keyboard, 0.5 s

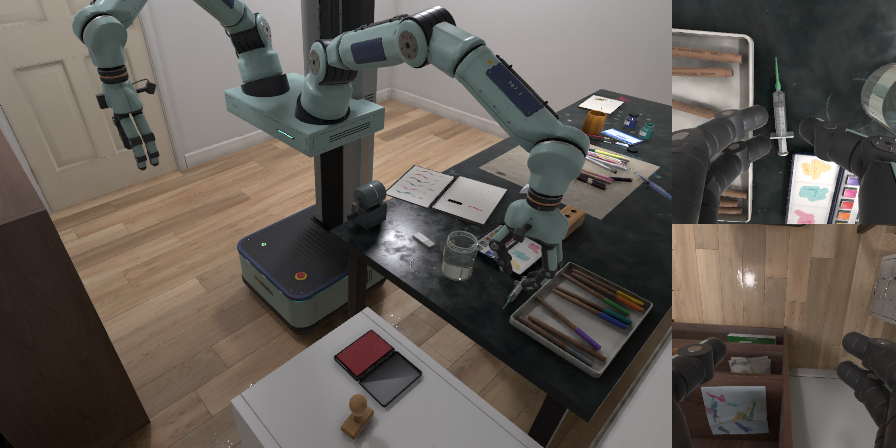R -503 486 983, 0 100 0, 65 0 -76, 107, tips 0 -66 177, 15 64 178, -15 64 178. L 385 629 681, 0 100 0, -75 0 66, 27, tips 0 26 177, 15 -24 178, -15 -24 178. Camera 1443, -1 59 81, 100 1 0

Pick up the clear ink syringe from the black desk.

L> f10 x2 thumb 0 -2 1 index 0 -3 1 middle 0 -3 1
